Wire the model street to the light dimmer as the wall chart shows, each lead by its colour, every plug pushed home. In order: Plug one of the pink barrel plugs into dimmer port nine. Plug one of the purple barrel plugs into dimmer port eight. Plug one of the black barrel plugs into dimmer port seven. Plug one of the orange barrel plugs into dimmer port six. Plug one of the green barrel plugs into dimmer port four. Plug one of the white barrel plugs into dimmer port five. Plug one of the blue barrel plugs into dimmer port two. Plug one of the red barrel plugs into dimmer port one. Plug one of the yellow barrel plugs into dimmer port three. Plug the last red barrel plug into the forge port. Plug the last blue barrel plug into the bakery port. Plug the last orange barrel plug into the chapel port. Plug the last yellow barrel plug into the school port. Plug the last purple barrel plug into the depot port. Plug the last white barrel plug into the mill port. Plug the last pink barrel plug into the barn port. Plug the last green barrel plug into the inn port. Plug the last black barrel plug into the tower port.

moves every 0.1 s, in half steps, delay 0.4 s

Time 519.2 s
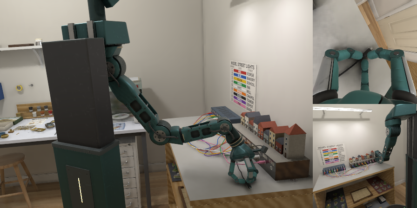C514 R580641473502581441415470456014t500485636i513508637m487508636e499594508

Rm503498501
Rt500499500i499500499m504498500
Rt500501499i499499499m501500499
Rt500504497i495497496m504498496
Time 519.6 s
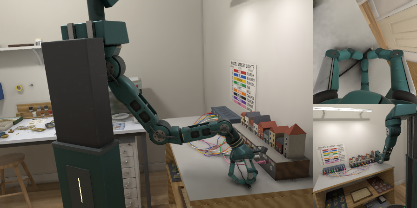C514 R580641474503581441415471456012t500486636i513507637m488507636e499594508

R500508500
Ri495497497m505497497
Rt500505497m505497497
Ri497498498m506497496
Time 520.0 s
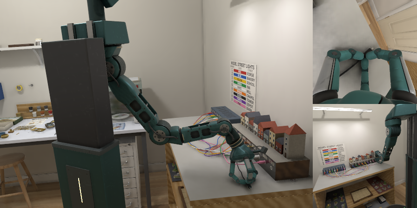C514 R580642474503581441415471456007t500488636i510506636m491505636e499594508

Rt500505497i496498498m506496496
R500498500m507496495
R500484500t500506496i495497497m508495494
R502462501498494499500t500507496m509495494
